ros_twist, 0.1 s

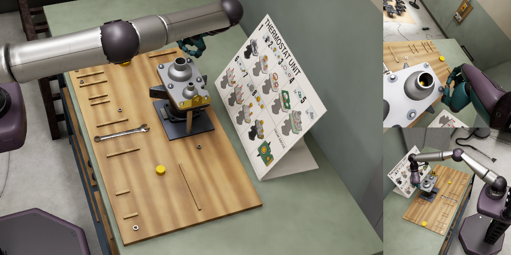R 655 120 1006, 0 0 -100, -47 88 0, 2, tips 18 35 106, 19 59 107, 7 45 62, -10 43 56, -22 41 51. Base. Camera 175 -1045 2104, 26 61 -75, 94 -35 5

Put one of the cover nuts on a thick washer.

twist: {linear: {x: -0.003, y: -0.009, z: -0.006}, angular: {x: -0.05, y: 0.03, z: 0.03}}
gripper: {position: 0.000}
thumb: {thumb_x: 0.000, thumb_y: 0.000, thumb_z: 0.000}
index: {index_x: 0.000, index_y: 0.000, index_z: 0.000}
middle: {middle_x: 0.000, middle_y: 0.000, middle_z: 0.000}
ring: {ring_x: 0.000, ring_y: 0.000, ring_z: 0.000}
little: {little_x: 0.000, little_y: 0.000, little_z: 0.000}
cmd_vel: {linear: {x: 0.000, y: 0.000}, angular: {z: 0.00}}
